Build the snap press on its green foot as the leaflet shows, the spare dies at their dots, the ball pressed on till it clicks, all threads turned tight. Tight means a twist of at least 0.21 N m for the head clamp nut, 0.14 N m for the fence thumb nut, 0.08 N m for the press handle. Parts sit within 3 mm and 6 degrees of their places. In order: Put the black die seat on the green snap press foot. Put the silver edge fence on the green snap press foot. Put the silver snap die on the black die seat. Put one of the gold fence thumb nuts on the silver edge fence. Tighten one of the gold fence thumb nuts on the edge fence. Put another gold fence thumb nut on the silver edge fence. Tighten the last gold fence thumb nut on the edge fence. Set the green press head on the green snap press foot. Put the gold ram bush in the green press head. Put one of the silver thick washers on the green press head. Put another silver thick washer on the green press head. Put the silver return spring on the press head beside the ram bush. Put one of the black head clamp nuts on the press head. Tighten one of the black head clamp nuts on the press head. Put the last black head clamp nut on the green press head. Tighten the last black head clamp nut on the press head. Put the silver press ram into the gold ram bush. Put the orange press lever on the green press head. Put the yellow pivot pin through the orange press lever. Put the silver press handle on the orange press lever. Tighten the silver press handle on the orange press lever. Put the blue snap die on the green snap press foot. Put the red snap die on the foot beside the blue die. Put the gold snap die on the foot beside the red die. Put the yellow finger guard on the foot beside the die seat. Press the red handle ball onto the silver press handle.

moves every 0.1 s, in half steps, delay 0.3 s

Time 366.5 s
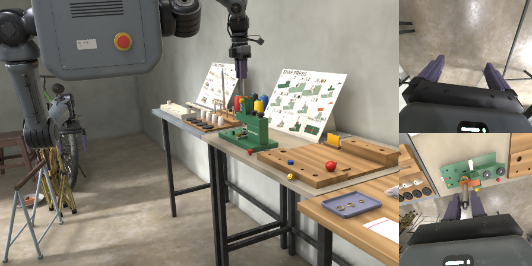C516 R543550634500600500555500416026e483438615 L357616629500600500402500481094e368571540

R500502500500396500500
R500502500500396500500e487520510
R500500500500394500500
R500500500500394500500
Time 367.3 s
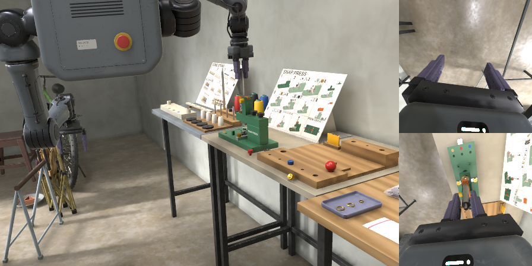C516 R543550634500600500581500559026e477449620 L357616629500600500402500481094e368571540

R500502500500396500500
R501500498500396500500e497518507
R501500498500396500500
R500502500498396499500e500498500
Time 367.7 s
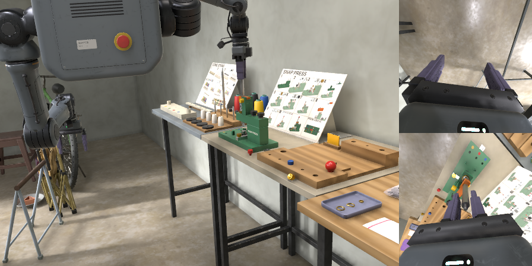C516 R543550635500600500513500599026e475454623 L357616629500600500402500481094e368571540

R500502500498398499500e503492497
R500500500500416500500
R500500500500438500474
R500500500500466500500
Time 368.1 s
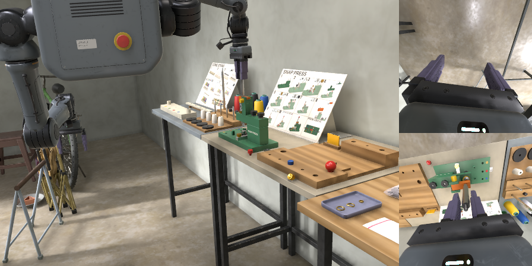C516 R543550634500600500438500579026e475454623 L357616629500600500402500481094e368571540

hold
hold
hold
hold
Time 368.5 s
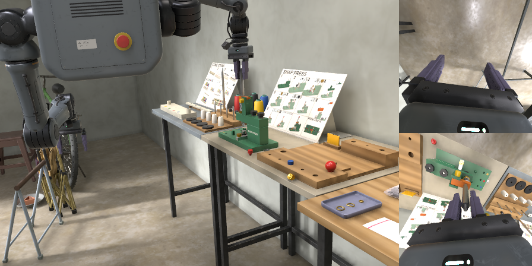C516 R543550634500600500418500557015e474456624 L357616629500600500402500481094e368571540

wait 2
R500500500500524500500
R500500500500552500500
R500500500500578500500e508480492
R500500500500596500500
